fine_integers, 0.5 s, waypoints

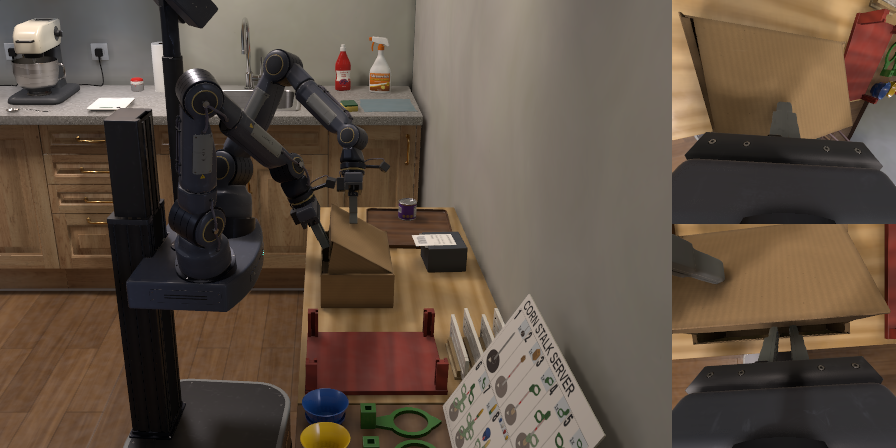R 371 -110 138, 42 3 -91, 8 -100 0, 16. L 443 -32 171, 4 -47 -88, 7 -88 47, 0. Base. Camera 527 -1899 938, -6 92 -39, 100 7 0
37052,-10957,13804,-30483,-1251,-6699,1583,44288,-3198,17107,26528,1032,372,0,0,0,0

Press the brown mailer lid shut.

34472,-11881,13214,-30469,-1248,-6746,1583,42948,-3296,13568,26524,1070,256,0,5,13,0
